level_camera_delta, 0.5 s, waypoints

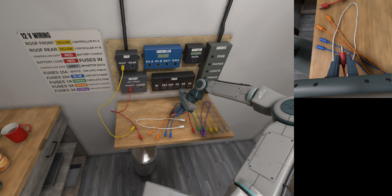R 181 618 525, -51 85 -10, -19 0 98, 15. Base. Head 15 43. Camera 1576, 0 68 73, 100 0 0

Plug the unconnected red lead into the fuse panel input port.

R452463533500583500485 B500500500
